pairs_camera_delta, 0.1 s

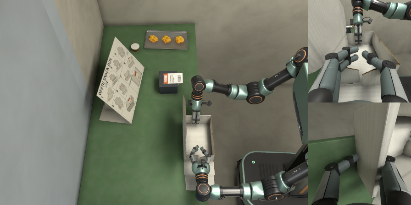R 229 102 1798, 0 86 52, -3 52 -86, 5, tips 0 -10 143, 12 12 145, -12 12 146. L 231 240 1635, 2 -75 66, 100 7 4, 7, tips 0 14 144, 12 -11 145, -12 -10 145. Base. Camera 2368, -6 -55 -83

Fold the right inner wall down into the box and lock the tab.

R: position x=-2 y=-2 z=+0 rotation rx=-1.3 ry=-0.1 rz=+0.0 grip=-5 thumb thumb_x=+0 thumb_y=+16 thumb_z=-8 index index_x=+0 index_y=-15 index_z=-7 middle middle_x=+0 middle_y=-16 middle_z=-7 | L: position x=+1 y=+3 z=+4 rotation rx=+0.2 ry=+0.3 rz=-0.2 grip=+2 thumb thumb_x=+0 thumb_y=+2 thumb_z=+0 index index_x=+0 index_y=+0 index_z=+0 middle middle_x=+0 middle_y=-1 middle_z=+0 | base forward=+0 left=+0 turn_left=+0.0
